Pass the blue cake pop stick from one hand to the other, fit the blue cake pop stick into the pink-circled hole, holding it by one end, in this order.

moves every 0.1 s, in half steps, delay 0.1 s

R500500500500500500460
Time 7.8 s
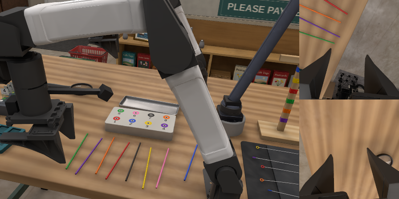C528 R476592508502600500492500400075 L465594361501600501493501400075

R510500484498494501460
R526502458497488504472
R542504432496478504500
R551504410495472507500
R556504398493468508500
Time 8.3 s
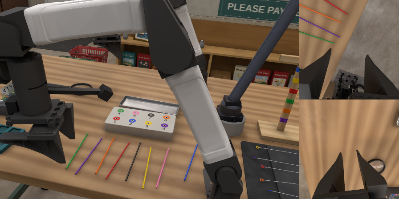C528 R481593501501600498501498400032 L465595361501600501493501400075

R563504388493464508500
R571502377493460508500
R576502370492458511500
R580504366492456511500
R583508362491454509500
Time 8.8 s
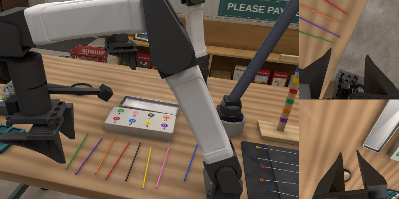C528 R495593475496600492529493404032 L465595361501600501493501400075

R584510360491452509500
R584508360489452510500
R585508357489450510500
R587508356489452510500
R588518358491452509500
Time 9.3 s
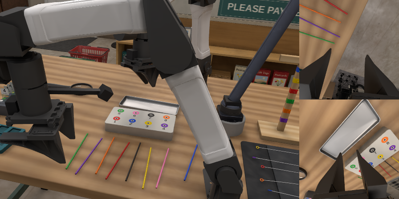C528 R512595444493598482561490421032 L465595361501600501493501400075

R582528360493454508500
R579536367493456508500
R576540375493458508500
R572540386493462508500
R568540394495466507500
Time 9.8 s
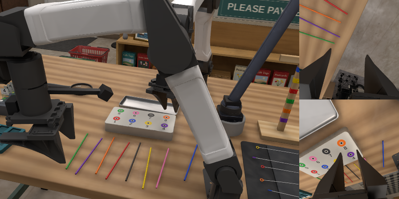C528 R529602415494596474583491446032 L465595361501600501493501400075

R560536405495468507500
R554532415496472506500
R539524436496480504500
R523514462
R510508484
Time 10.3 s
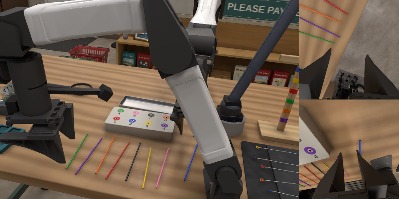C528 R541608397495595469593493464032 L465595361501600501493501400075

hold
R500502496500498500494
R507502487500500500500
R522508478499506498500
R525516474500510496500
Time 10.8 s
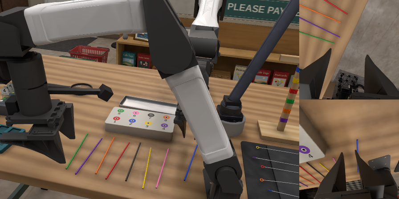C528 R542609396496595469593493464026 L465595361501600501493501400075

R525524474499510494500
R517530480500508496500
R510532488
R505532493
R504530498
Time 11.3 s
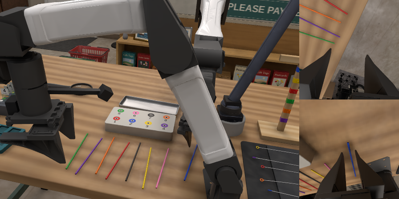C528 R546613392496595469590490459026 L465594361501600501493501400075

R503526501
R504524503
hold
hold
R504520503502500499486
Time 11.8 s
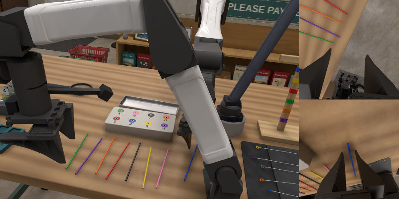C528 R546615391496595468590489459026 L465595361501600501493501400075

R504514503502500499474
R505512502
hold
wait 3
R489482501496500504500 L508484507509516509467
R474452502489500510500 L518464518516532519500
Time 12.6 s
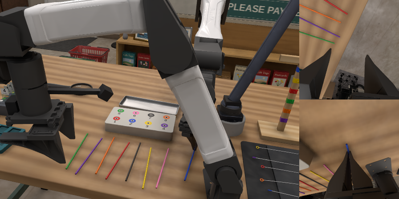C528 R546615391496594467590489459003 L465595361501600501493501400075

R458420505476500519500 L528444524526548530500
R437398509462502528500 L531432531532560538500
R413394519446504540500 L536428540537572542500
R396400525432506552500 L546428551539578543500
R385410538423506561500 L556430559539578543500
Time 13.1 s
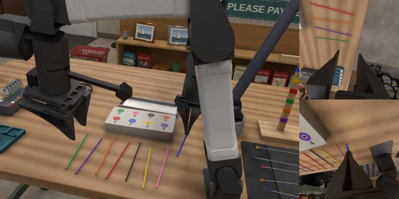C528 R536600393482585450591496459003 L470583366484596521458513410042

R382418546420506564500 L566434565539574543500
R387422547423506561500 L573442566537570542500
R394424547428506556500 L577450569535568538500
R405428543436504550500 L575456570531564536500
R420436540445504543500 L571460565530558534500
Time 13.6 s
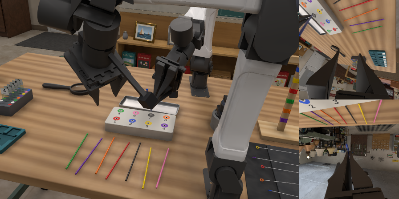C528 R513584400453536419588510453003 L482571378477581554417513446042

R449454528463502530500 L564464557528550529500
R476476514 L556468546523542524500
R492494506 L539478530514528515500
hold
L510498506
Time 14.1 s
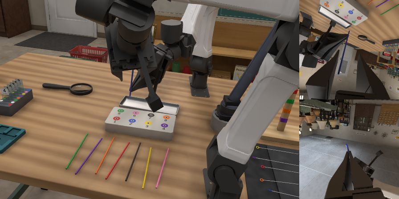C528 R500573406447498415584515448003 L496562391487563577401498484042

hold
L505500506503502501494
L503494523513502507500
L501488542524500513490
L499482556532498515500
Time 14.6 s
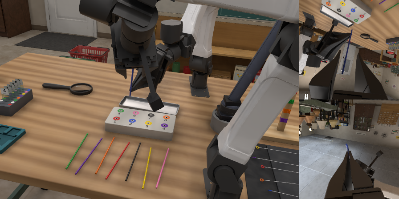C528 R500573406447498415584515448003 L497562392488561578401498486036

L500480558534498514500
L501484542527500509500
hold
L503496510
L505500506503502501474
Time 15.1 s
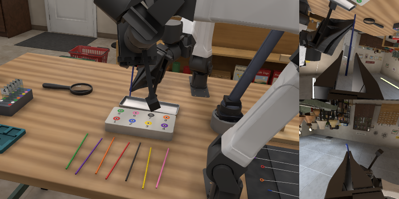C528 R500573406447498415584515448003 L496558402481543588402491483026

hold
hold
hold
hold
hold
R499506503500500500522
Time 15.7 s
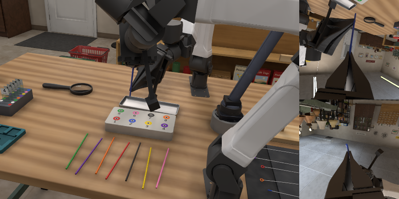C528 R500573406447498415584515448003 L496558402481542589402490484003

hold
hold
hold
R506504513499506494540
R518502531499516485540
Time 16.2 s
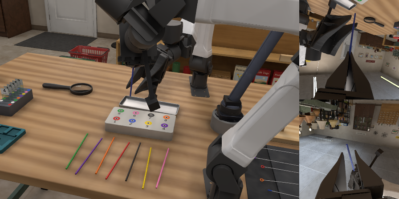C528 R500573406447498415584515448036 L496558402481542589402490484003

R533500548497530472529
R548498547496542460500
R560506535496556446500 L503504514497508499500
R565520519496568433500 L502516535489520501500
R571522503495578427500 L500526554479532504500
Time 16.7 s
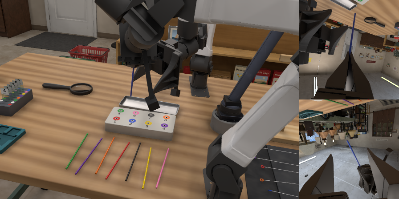C528 R509575413427516433566492426075 L496559404483543589401490486003

R576516491492586426500 L498534568472544507500
R578512486491586428500 L500538576468552507500
R575514485492582435500 L501542582465556506500
R568512488494574443500 L503546581463556507500
R560510490497566450500 L504546576463556507500
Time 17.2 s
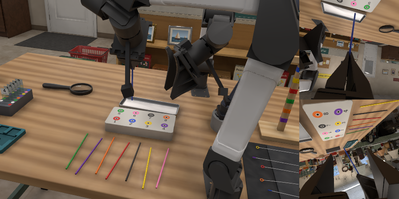C528 R526581411423561479500467405075 L496566419510561579403487523003

R546510493500550460500 L507548568469548504500
R528508497 L512546559478532504500
R514504502503512492500 L513540543487516502500
hold
R503500496
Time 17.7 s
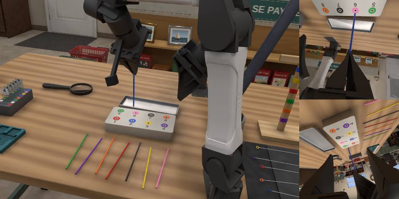C528 R533583410435576498468471410075 L497575431527573562413491549003

hold
hold
L504514513497500504500
L512524523498500505500
L514536524498500505500
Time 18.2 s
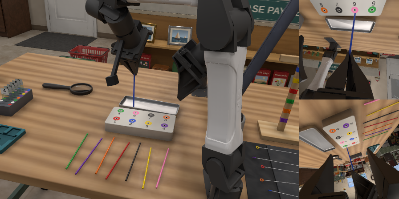C528 R533583410435576499467471410075 L498577434527574562414490549003

L513534516498500505500
L506522508
hold
hold
hold
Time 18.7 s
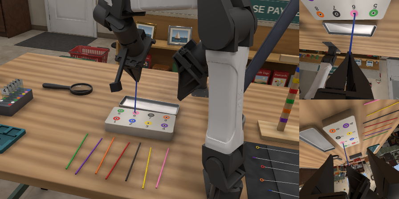C528 R533583410435576499467471410075 L500583436525575561414489550003

L504498503
L506498504
hold
hold
L501498502
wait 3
L502500499
L502504499
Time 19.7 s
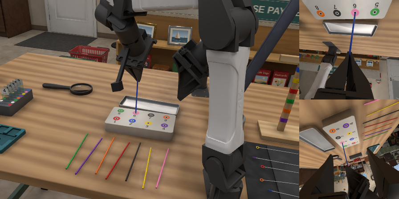C528 R533583410435576499467471410075 L500583437525575561414489550003

L502508499
L502510499
L502512499
L502512499
L501508497
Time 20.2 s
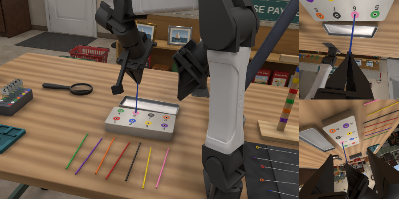C528 R533583410435576499467471410075 L500585437525575561414489550003

hold
hold
L503510501
L503518501
L500522500
L500522500
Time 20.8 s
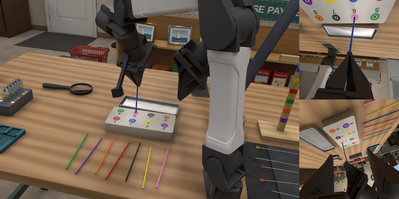C528 R533583410435576499467471410075 L501587437525575561414489550003

L500520500
L500518500
L503514501
hold
hold
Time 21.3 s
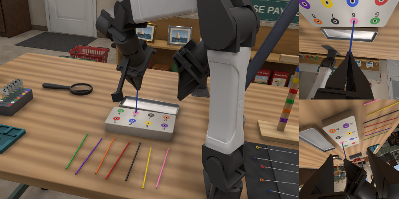C528 R533583410435576499467471410075 L501590437525575561414488550003

L500514500498500501525
hold
hold
hold
L497504499500500500522
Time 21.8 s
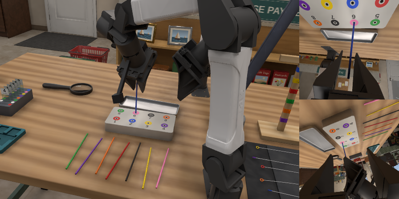C528 R533583410435576499467471410075 L501590437524575561414488549028

L491494482
L484480463
L472462445
L465448435
L465444435
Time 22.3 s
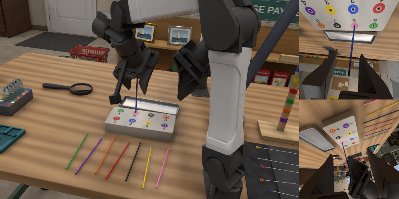C528 R533583410435576499467471410075 L498589431525576560414489549050

L470452439
L481468458
hold
L496490493
hold
